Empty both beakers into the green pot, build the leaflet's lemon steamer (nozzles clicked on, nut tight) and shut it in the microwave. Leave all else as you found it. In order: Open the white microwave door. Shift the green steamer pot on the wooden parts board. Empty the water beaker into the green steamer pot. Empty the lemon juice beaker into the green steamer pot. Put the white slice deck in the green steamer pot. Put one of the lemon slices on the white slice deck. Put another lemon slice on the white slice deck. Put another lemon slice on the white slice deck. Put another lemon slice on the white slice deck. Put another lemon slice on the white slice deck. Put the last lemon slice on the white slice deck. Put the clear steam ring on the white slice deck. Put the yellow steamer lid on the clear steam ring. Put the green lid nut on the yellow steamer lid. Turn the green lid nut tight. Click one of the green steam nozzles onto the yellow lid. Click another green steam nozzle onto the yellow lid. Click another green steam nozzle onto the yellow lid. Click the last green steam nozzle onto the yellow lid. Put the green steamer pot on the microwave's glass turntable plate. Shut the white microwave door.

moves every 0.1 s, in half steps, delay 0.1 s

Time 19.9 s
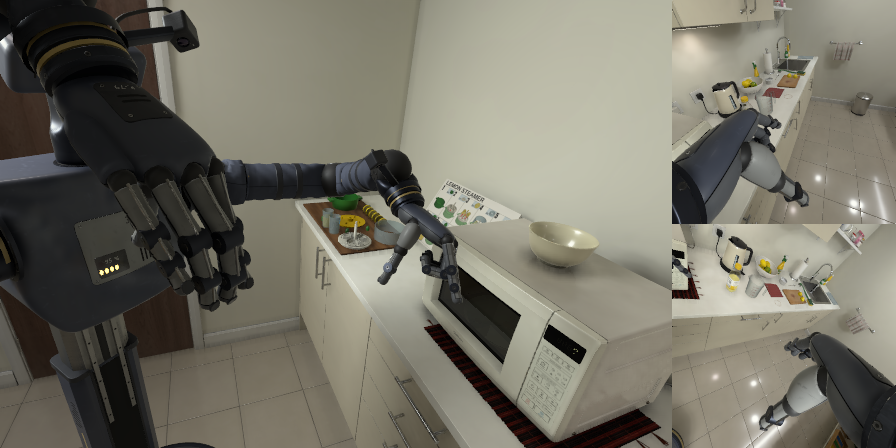C525 R475543311500600500586500449096t515488623i521606624m504606625r487607622l472604602e395528278 L541583360477578442416514553072t515512623i516394624m507456574r490460566l479461559e507576473

L528568460459490517500e493572490
L529572469459488517500e487574493
L528576480460486514500e480578497
L528580492460484514500e473580501
L524576498459482513500e469582496
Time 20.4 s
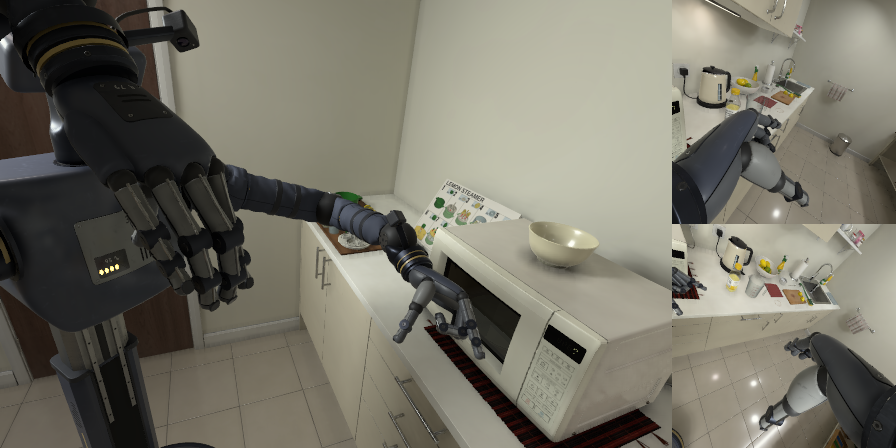C525 R475543311500600500586500449096t515488623i521606624m504606625r487607622l472604602e395527278 L549602350475548416409518538072t515512623i516394624m507456574r490460566l479461559e504596470

L525548496454482502500e466584487
L528502489447478485500e467584468
L540460490444470471500e468582449
L549440503446460467500e469576437
L561450522456448473500e467568434
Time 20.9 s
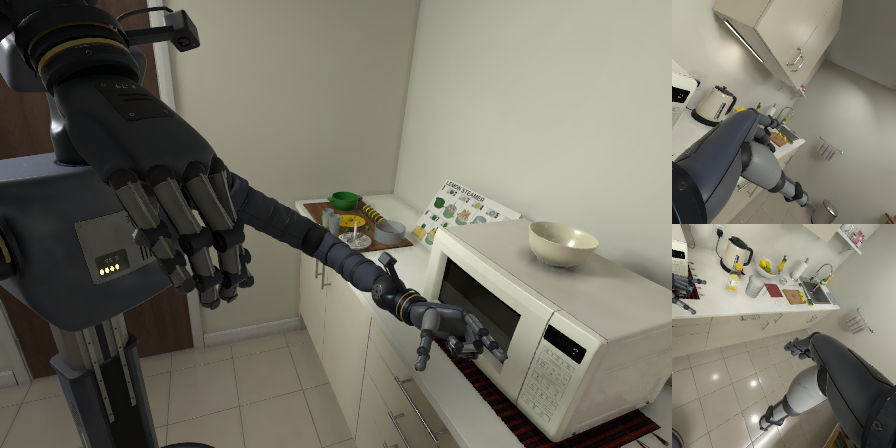C525 R475543311500600500586500449096t515488623i521606624m504606625r487607622l472604602e395527278 L559602348496505400408538505072t515512623i515394624m507456574r490460566l479461559e496618464

L566470542466440482500e463562434
L567496557473436492500e460556438
L563522568480434501500
L557544574488434511500
L547564575494436519500
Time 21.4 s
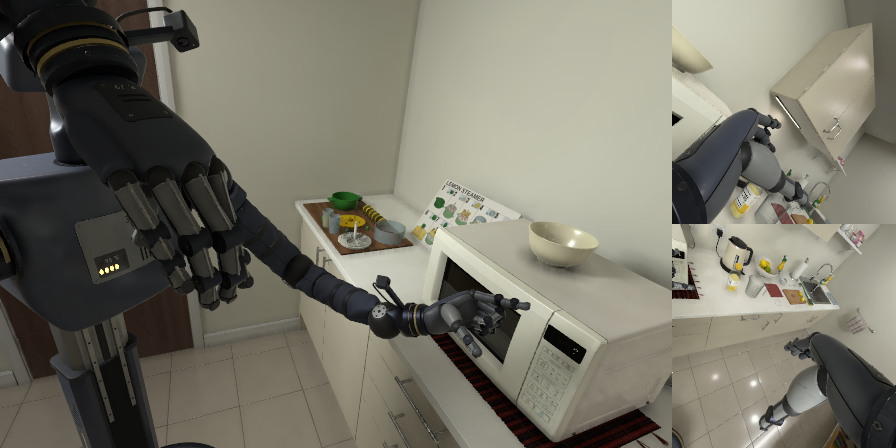C525 R475543311500600500586500449096t515488623i521606624m504606625r487607622l472604602e395527278 L578600363550479416426541446072t515512623i515394624m507456574r490460566l479461559e486634449

L536578572500440525500
L524588566503446528500
L512590561504454529500
L504586554505462531500
L498580544507468530500
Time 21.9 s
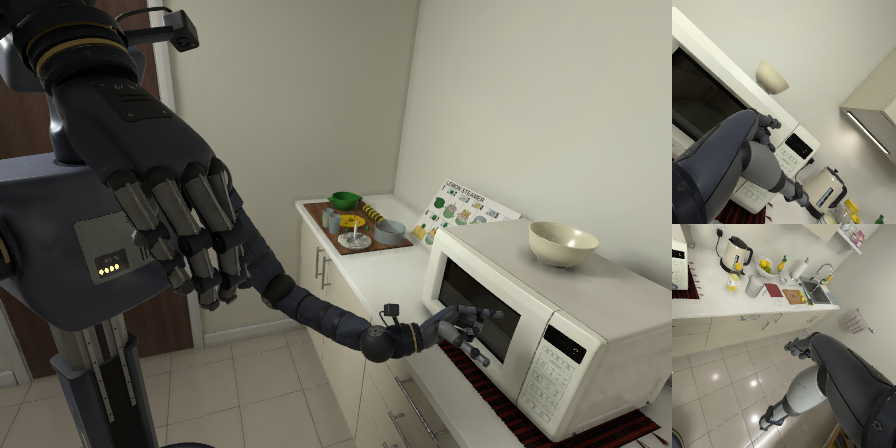C525 R475543311500600500586500449096t515488623i521606624m504606625r487607622l472604602e395527278 L587626385588501453455527415072t515512623i515394624m507456574r490460566l479461559e473643436

L494570535507474526500
L492556527505480522500
L492542518504486516500
L493526513503492510500
L496512505500496504500
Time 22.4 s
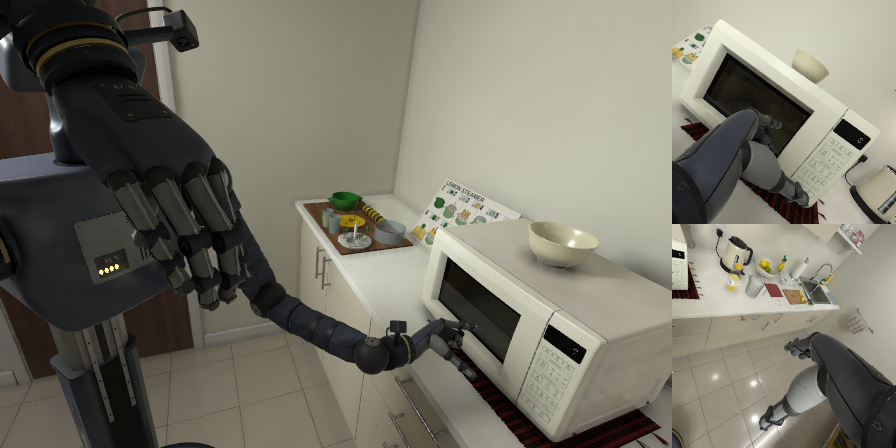C525 R475543311500600500586500449096t515488623i521606624m504606625r487607622l472604602e395527278 L585641392593519468464524410072t515512623i515394624m507456574r490460566l479461559e469645432

hold
hold
hold
hold
L512504505t500495501i500505501e514494509
L524512510t500488501i500511501e530486518
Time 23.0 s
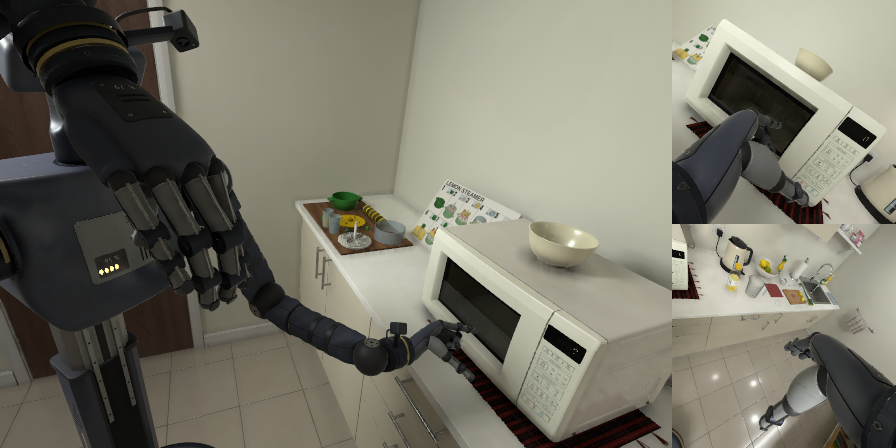C525 R475543311500600500586500449096t515488623i521606624m504606625r487607622l472604602e395527278 L585642392593520469465523409072t515512623i515394624m507456574r490460566l479461559e468646432

L540524515i500512501e542478519
L552532520t500487500i500514500
L544528519t500487500i500514500
L529518512t500486500i500513500
L512508505t500486500i500513500
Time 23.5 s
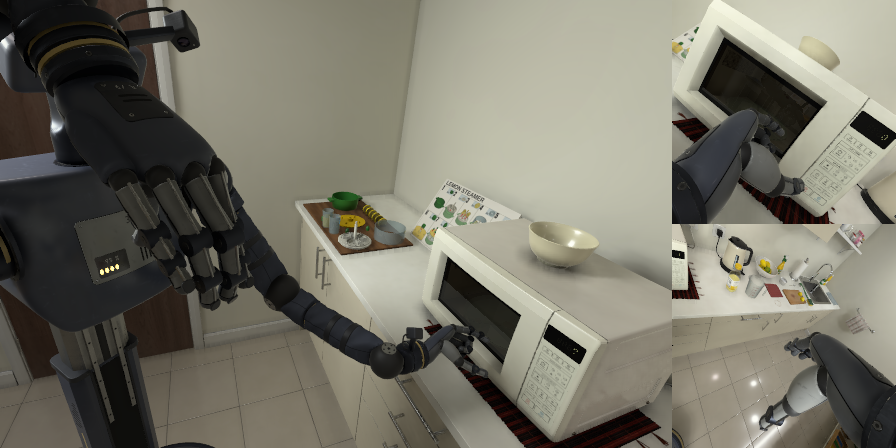C525 R475543311500600500586500449096t515488623i521606624m504606625r487607622l472604602e395527278 L595648396593519469465523409045t515495624i516414625m507456574r490460566l479461559e478640434

Lt500488500i500511500
Lt500491500i500505500
Lt500499500i500503500
Lt500498500
Lt500498500i500504500
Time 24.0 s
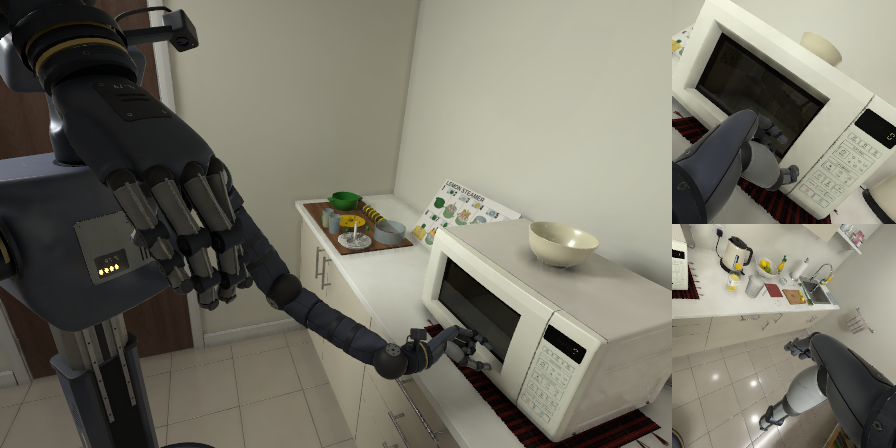C525 R475543311500600500586500449096t515488623i521606624m504606625r487607622l472604602e395527278 L597649397593519469465523409023t515480624i516427625m507456574r490460566l479461559e479640433

Lt501488498i501513498m500500497r500500498l500500498
Lt500496499i500504499m499500500r500500499l500501500
Lt499501500i499497500m500500501r500499500e491504487
Lr500500501l500500501e485508476
Li499495501
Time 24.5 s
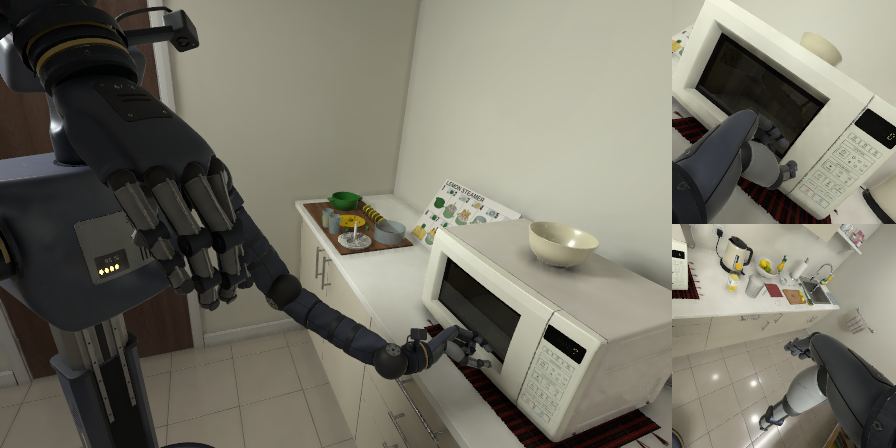C525 R475543311500600500586500449096t515488623i521606624m504606625r487607622l472604602e395527278 L597649397593520469465523409016t515475624i516432625m506456574r490460565l478461559e477640431

hold
Lt500501500
hold
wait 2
L507498501
L515498503
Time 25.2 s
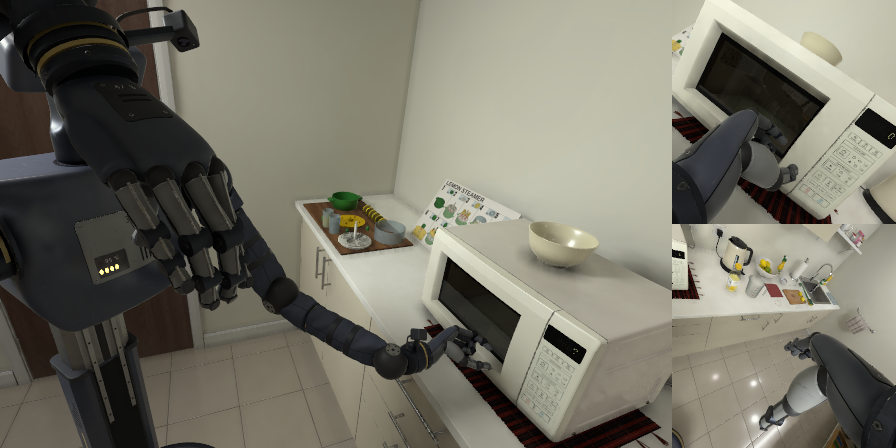C525 R475543311500600500586500449096t515488623i521606624m504606625r487607622l472604602e395527278 L597649397593519469465523409020t515478624i515429625m507456575r490460566l478461559e477641431

L526496506
L533496507
L538494507
L538496507
L534496504
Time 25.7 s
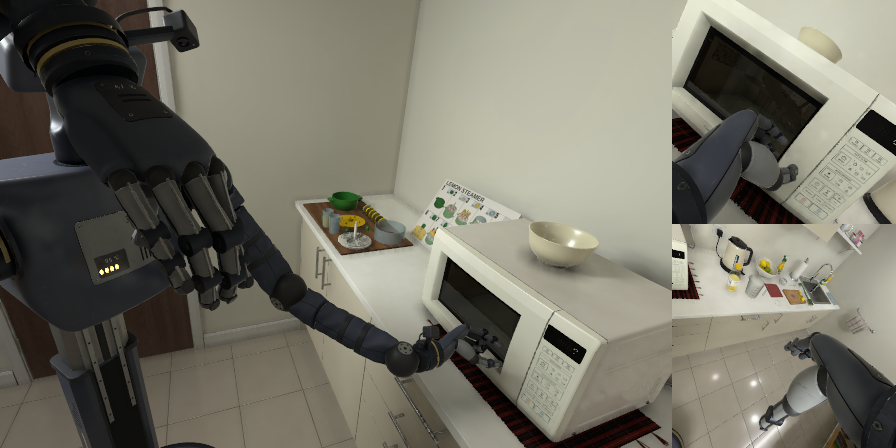C525 R475543311500600500586500449096t515488623i521606624m504606625r487607622l472604602e395527278 L604648398593519469465523409020t515478624i515429625m507456575r490460566l478461559e483636429

L527498504
L514498501
hold
hold
Li500497501
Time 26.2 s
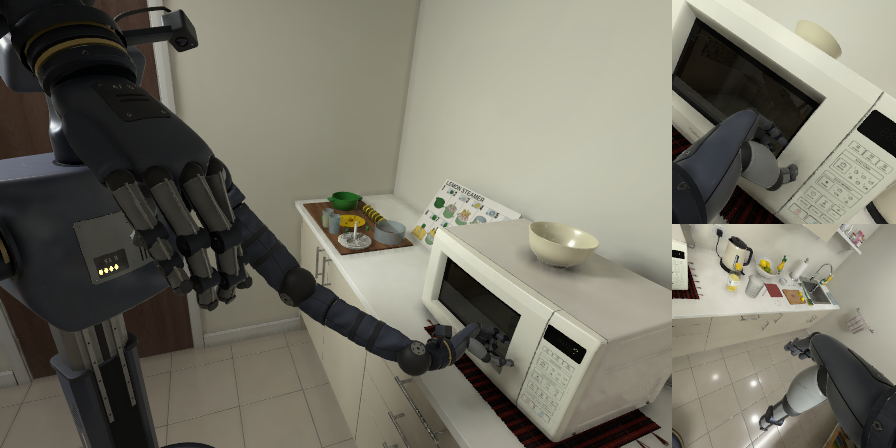C525 R475543311500600500586500449096t515488623i521606624m504606625r487607622l472604602e395527278 L610647399593519469465523409019t515478624i515431625m507456575r490460566l478461559e488631426

L503500501i500496501
L508500494
L512500484i499495501
L516500478i499494501
L513502477i499493501
L508502480501502502500i499492501
